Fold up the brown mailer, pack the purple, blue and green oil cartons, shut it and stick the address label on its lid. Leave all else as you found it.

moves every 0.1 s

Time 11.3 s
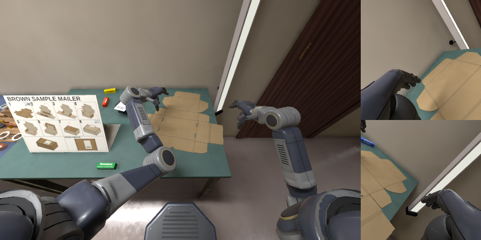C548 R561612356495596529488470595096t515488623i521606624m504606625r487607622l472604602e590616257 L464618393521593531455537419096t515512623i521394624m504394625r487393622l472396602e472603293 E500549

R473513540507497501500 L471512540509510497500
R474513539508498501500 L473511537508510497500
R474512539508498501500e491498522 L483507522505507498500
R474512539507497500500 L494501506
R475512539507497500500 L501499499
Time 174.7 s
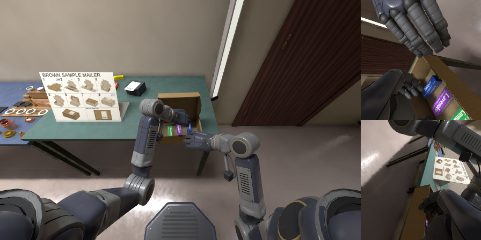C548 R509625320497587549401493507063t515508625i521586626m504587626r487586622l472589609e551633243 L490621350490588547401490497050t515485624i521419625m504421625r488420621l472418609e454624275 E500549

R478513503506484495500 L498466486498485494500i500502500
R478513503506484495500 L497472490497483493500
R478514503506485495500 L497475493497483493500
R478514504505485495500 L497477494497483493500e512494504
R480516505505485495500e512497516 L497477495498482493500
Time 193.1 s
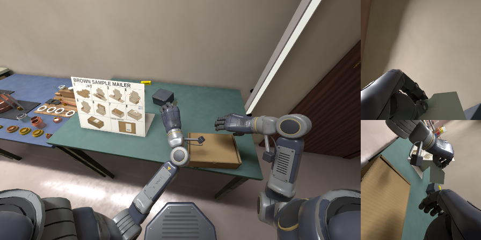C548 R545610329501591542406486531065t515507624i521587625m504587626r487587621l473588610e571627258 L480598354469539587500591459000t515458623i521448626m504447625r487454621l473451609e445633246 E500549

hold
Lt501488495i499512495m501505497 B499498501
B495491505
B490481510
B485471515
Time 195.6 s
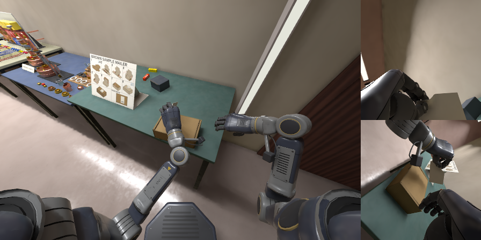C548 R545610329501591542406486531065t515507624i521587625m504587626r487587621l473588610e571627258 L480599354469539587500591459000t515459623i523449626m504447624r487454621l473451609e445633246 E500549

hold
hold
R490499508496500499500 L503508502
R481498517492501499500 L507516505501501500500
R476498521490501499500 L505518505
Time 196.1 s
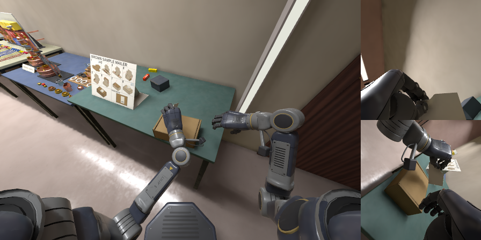C548 R541610333502593537406489533065t515507624i521587625m504587626r487587621l473588610e574624264 L482602355469539587499591459000t515459623i523449626m504447624r487454621l473451609e445633247 E500549

R476498521490501499500 L501514501
R477497520490500499500 L500508497
R477497519491500500500 L501504495499499499500
R477498519491501500500 L505506489497499499500
R477498520491501499500 L508510484496500499500
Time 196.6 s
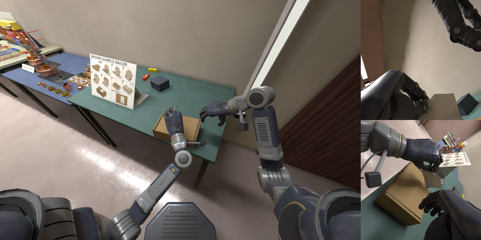C548 R529609344503598518406497535065t515507624i521587625m504587626r487587621l473588610e575614281 L484607353469541586500591458000t515459623i523449626m504447624r487454621l473451609e444633246 E500549

R477498520491501499500 L509514482495500498500
R477498520491501499500 L509516483493500497500
R478498520491501499500 L509518485491500497500
R479498519491501500500 L509518488491500497500
R487498511495500500500 L505511493
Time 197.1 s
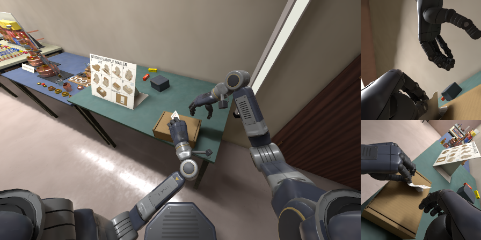C548 R517609355505600499407505536065t515507624i521587625m504587626r487587621l473588610e570603296 L489617345472553580504584446000t516459623i523448626m504447624r487454621l473451609e443633244 E500549

R495499503499500500500 L501505497498499499500
Lt501485494i497509496m500503499
R500499498
hold
hold
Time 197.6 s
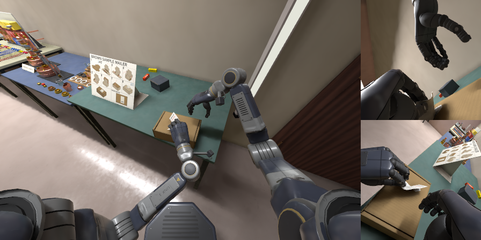C548 R516609356505600498407505536065t515507624i521587625m504587626r487587621l473588610e569602297 L489618344472554579505583445000t515458623i520448626m504447625r487454621l473451609e443633245 E500549

L496491501505500502500
L493483504509500503500
L491479507511501504500
L492479509510500504500
L495486506506500502500
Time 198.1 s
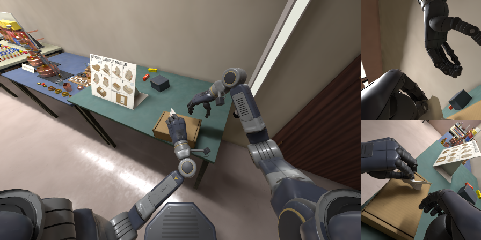C548 R516609356505600498407505536065t515507624i521587625m504587626r487587621l473588610e569602297 L487611347470543585501590455000t515458623i520448626m504447625r487454621l473451609e442633244 E500549

hold
L499499499501500500500
hold
hold
L500490499499500508500
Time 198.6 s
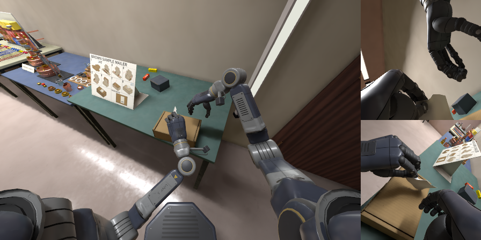C548 R516609356505600498407505536065t515507624i521587625m504587626r487587621l473588610e569602297 L486608349469539587500591459000t515458623i520448626m504447625r487454621l473451609e442633244 E500549

L501482500498500516500
L503483498497501518500
L505490496497501518500
L507496494496501518500
L507499495494500518500
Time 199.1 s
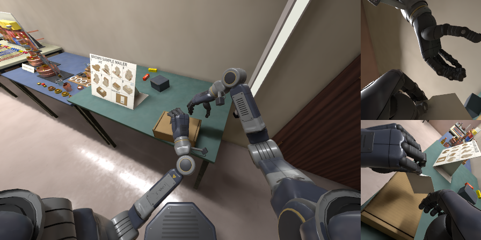C548 R516609356505600498407505536065t515507624i521587625m504587626r487587621l473588610e569602297 L488602347458532585471584454000t515458623i520448626m504447625r487454620l473451609e443633245 E500549

L506501495494500517500
L506501495494500516500
L504501496496500510500
L501500498
hold
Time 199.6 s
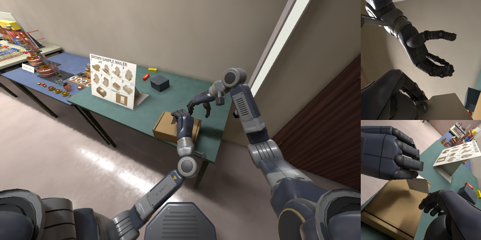C548 R516609356505600498407505536065t515507624i521587625m504587626r487587621l473588610e569602297 L490602346451529582454572448000t515458623i520448626m504447625r487454620l473451609e443633245 E500549

Lt503486495i500510496m500504498r500499501
L498499500500501499500
L491497506502502494500
L483495513503504488500
L479495517503506485500
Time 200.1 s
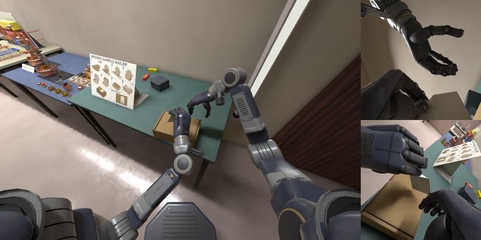C548 R516609356505600498407505536065t515507624i521587625m504587626r487587621l473588610e569602297 L487601349457531585459577451000t516458623i521448626m504447625r487453621l473451609e442633244 E500549

L478496518504507484500i499509497r500501499
L478498518504507483500
L478500518503506483500
L478502518502506483500
L479504517501507485500
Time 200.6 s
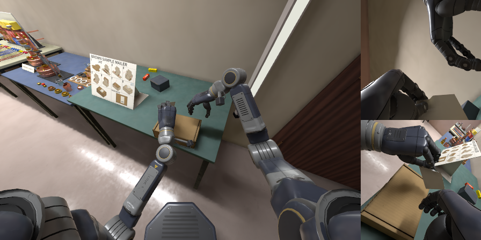C548 R516609356505600498407505536065t515507624i521587625m504587626r487587621l473588610e569602297 L476601360478537590480589459000t516458623i521448626m504447625r487454620l473451609e440634242 E500549

L482505514501506487500
L486504510501504490500
L493502505500502494500t502487495i500510496r500499501
hold
L500499499
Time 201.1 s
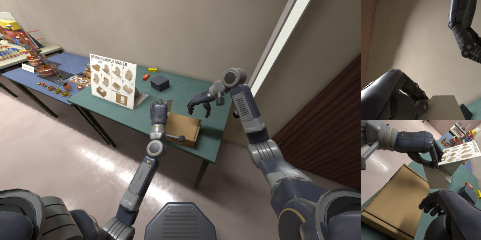C548 R516609356505600498407505536065t515507624i521587625m504587626r487587621l473588610e569602297 L471603365491539591491591460000t516458623i522448626m504447625r487453621l473451609e440633241 E500549

hold
Li498508497r500501500
hold
hold
L501499499i499510496
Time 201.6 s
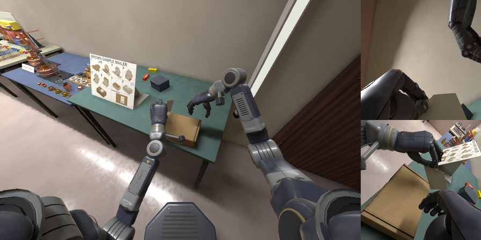C548 R516609356505600498407505536065t515507624i521587625m504587626r487587621l473588610e569602297 L471603365490539591491591460000t516458623i521448626m504447625r487454621l473451609e440633241 E500549

hold
hold
hold
L502504496
L506507492501501500500
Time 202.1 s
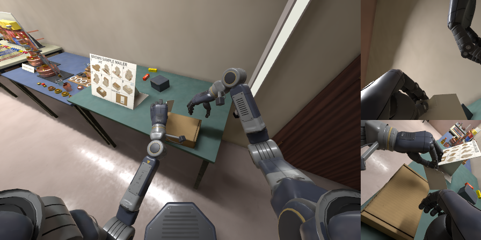C548 R516609356505600498407505536065t515507624i521587625m504587626r487587621l473588610e569602297 L471604364490539591491591460000t516458623i522448626m504447625r487454622l473451609e440633241 E500549

L513507484500503500500i498508497
L518505477500504500500
L521506474500505500500
L522508474500504500500i499510496
L521512475498503500500
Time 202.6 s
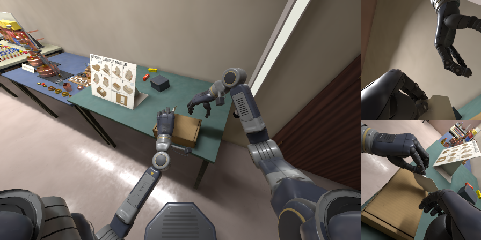C548 R516609356505600498407505536065t515507624i521587625m504587626r487587621l473588610e569602297 L481608353497539592488591461000t516458623i521448626m504447625r487454622l473451609e434633235 E500549

L520515477496503500500
L519518479494502500500
L516519482492500500500
L509513489494500500500
hold
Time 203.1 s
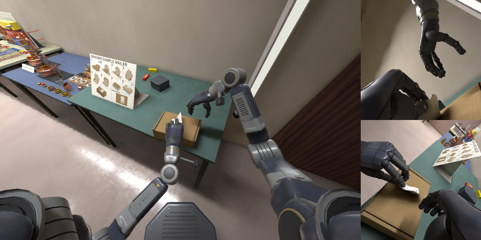C548 R516609356505600498407505536065t515507624i521587625m504587626r487587621l473588610e569602297 L490617343499548588487587452000t516458623i522448626m504447625r487453622l473451609e430632234 E500549

L499502500
hold
L498501502500501500500t501488495i499509496r501501499
L495501503500506500500
L492501504500512500500
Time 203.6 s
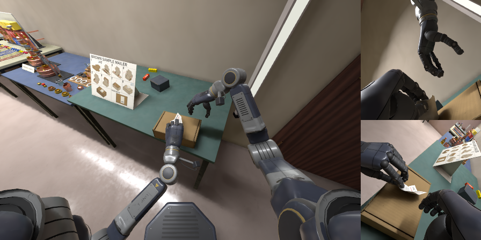C548 R516609356505600498407505536065t515507624i521587625m504587626r487587621l473588610e569602297 L490617344502549587484587452000t516458623i522448626m504447624r488454621l473451609e429632233 E500549

L491499504500515499500
L491498504500516499500
L492499505500516500500
L492499505501514500500e501500498
L495499503500509500500e500500501
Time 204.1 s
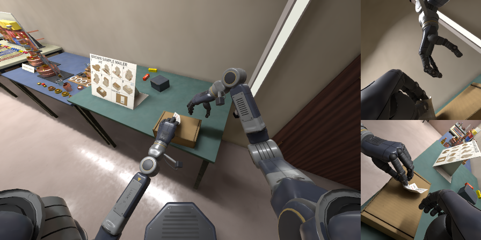C548 R516609356505600498407505536065t515507624i521587625m504587626r487587621l473588610e569602297 L486617347527548584472587459000t516458623i522448626m504447624r488454621l473451609e427631227 E500549

Le500500501
hold
hold
hold
R506500498 L505491500506503505500e514502500
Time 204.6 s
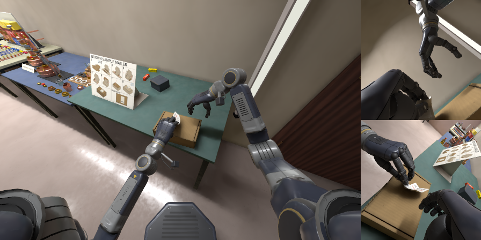C548 R516609356505600498407505536065t515507624i521587625m504587626r487587621l473588610e569602297 L486617347529549582471586459000t516458623i522448626m504447624r488454621l473451609e427631227 E500549

R512500497 L510483501511506509500
R515500496 L511481502513507511500
R514500496 L512482500513507512500
R514500497 L509484501512507512500
R513500497 L508487500511507513500
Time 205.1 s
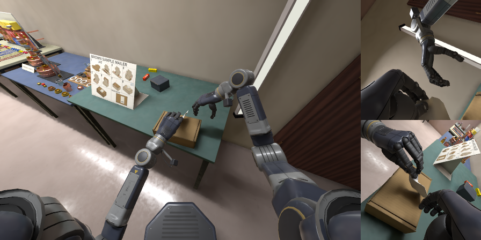C548 R524609354505600498407505536065t515507624i521587625m504587626r487587621l473588610e572603295 L492608348531536588450585483000t516458623i522448626m504447624r488454621l473451609e434632231 E500549

R508500498 L506490501511506513500
L505493501511506513500
L503495501510506514500
L501497502510506514500
L501499502509505514500
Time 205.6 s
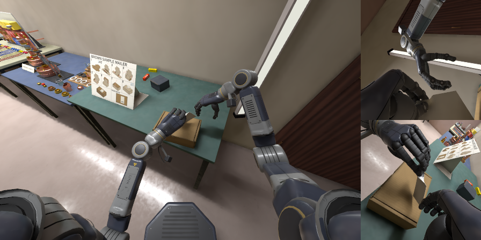C548 R526609354505600498407505536065t515507624i521587625m504587626r487587621l473588610e573604294 L495604349534526591429570506000t516458623i522448626m504447624r488454621l473451609e437633237 E500549

L501500502509505515500
R500499498 L500500501508505515500
L499500502508505515500
L499500502507504516500
L498500502506504516500
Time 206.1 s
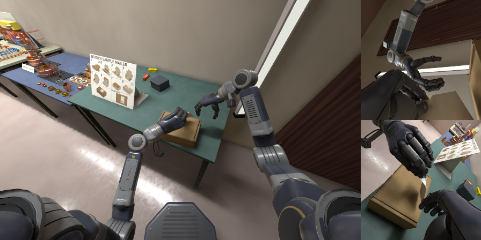C548 R526609354505600498407505536065t515507624i521587625m504587626r487587621l473588610e573604294 L495604351535522591413545522000t516458623i522448626m504447624r488454621l473451609e441633243 E500549

L498500502505504515500
L498500501505504516500
L498500501505503516500
L498500501504503515500
L499500500502502509500
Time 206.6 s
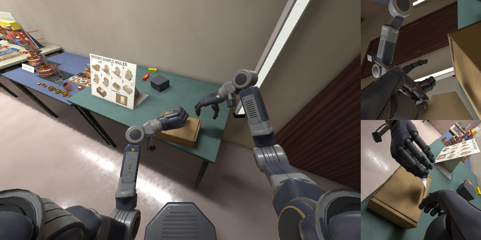C548 R526609354505600498407505536065t515507624i521587625m504587626r487587621l473588610e573604294 L494605352534523591406516531000t516458623i522448626m504447624r488454621l473451609e444633250 E500549

hold
hold
Li498508497r500501499
hold
hold
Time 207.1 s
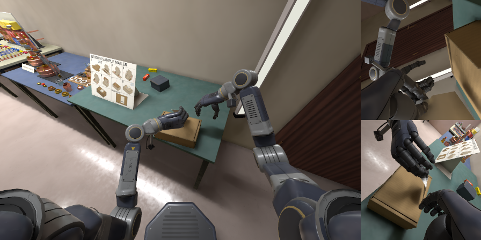C548 R526609354505600498407505536065t515507624i521587625m504587626r487587621l473588610e573604294 L494605352534524591406513532000t516458623i522447626m504447624r488455620l473451609e444633251 E500549

R498502499 L497505502502505504500
R497505499 L494510505504509506500t502488496i499510497r500499500
R496506500 L495512504503507504500
R496506499 L496512499
R496506498 L496512492
